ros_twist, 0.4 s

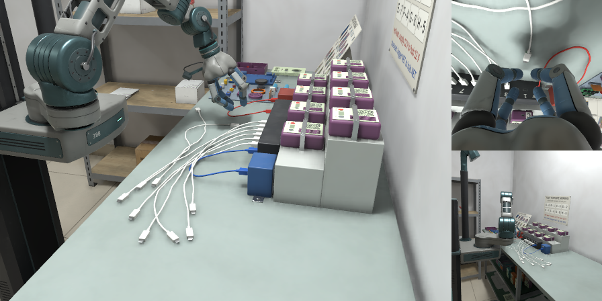R 443 321 884, 41 11 -91, 44 84 30, 37, tips 0 -23 157, 24 0 157, 0 33 158, -36 0 158. Base. Camera 743 -795 1276, -26 86 -44, 96 28 -1

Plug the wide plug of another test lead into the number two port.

twist: {linear: {x: 0.000, y: 0.000, z: -0.001}, angular: {x: 0.00, y: 0.00, z: -0.04}}
gripper: {position: 0.030}
thumb: {thumb_x: 0.000, thumb_y: -0.003, thumb_z: 0.000}
index: {index_x: 0.003, index_y: 0.000, index_z: 0.000}
middle: {middle_x: 0.000, middle_y: -0.008, middle_z: 0.000}
ring: {ring_x: 0.016, ring_y: 0.000, ring_z: 0.000}
cmd_vel: {linear: {x: 0.000, y: 0.000}, angular: {z: 0.000}}
